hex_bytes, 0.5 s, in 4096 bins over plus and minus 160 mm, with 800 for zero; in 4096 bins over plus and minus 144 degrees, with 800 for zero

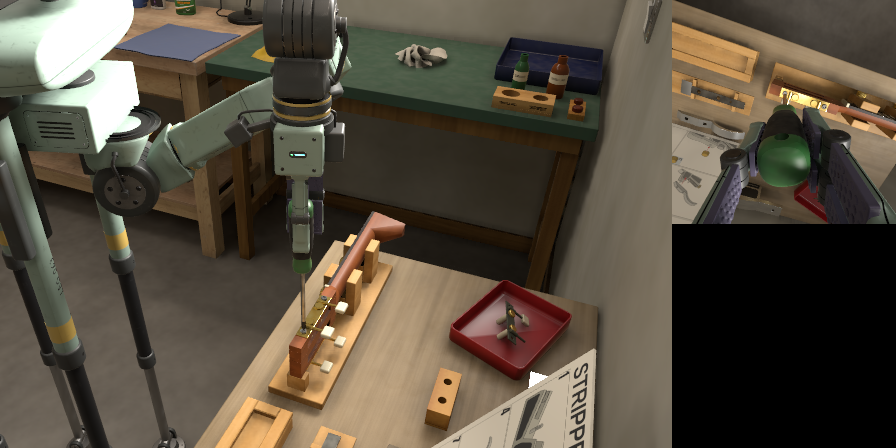R -30 416 594, 0 100 -4, 6 4 100, 31. Base. Camera 689, 1 57 82, 100 -3 0

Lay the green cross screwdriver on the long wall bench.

4B0B1C7A47F67FB692D12800800800
